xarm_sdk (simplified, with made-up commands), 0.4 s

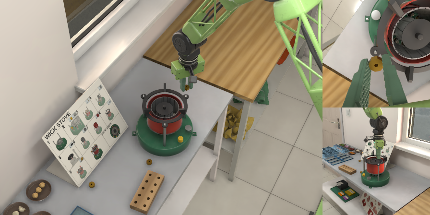R 761 -170 214, 0 0 -100, 56 83 0, 20. Base. Camera 246 886 1445, 33 -57 -75, -86 -51 0
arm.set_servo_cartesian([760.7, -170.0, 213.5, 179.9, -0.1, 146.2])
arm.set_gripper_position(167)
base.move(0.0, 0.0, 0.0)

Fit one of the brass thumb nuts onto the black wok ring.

arm.set_servo_cartesian([761.4, -173.1, 202.5, 179.9, -0.1, 148.7])
arm.set_gripper_position(84)
